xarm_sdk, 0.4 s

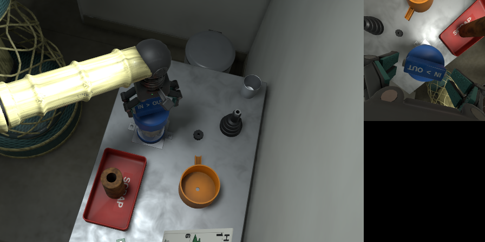R 781 -174 205, 0 0 -100, -79 -62 0, 112. Base. Camera 961 -617 1213, -8 39 -92, 93 36 7
arm.set_servo_cartesian([780.6, -174.1, 204.9, -179.8, -0.1, -52.0])
arm.set_gripper_position(850)
base.move(0.0, 0.0, 0.0)

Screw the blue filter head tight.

arm.set_servo_cartesian([780.9, -173.9, 201.3, -179.8, -0.1, -3.2])
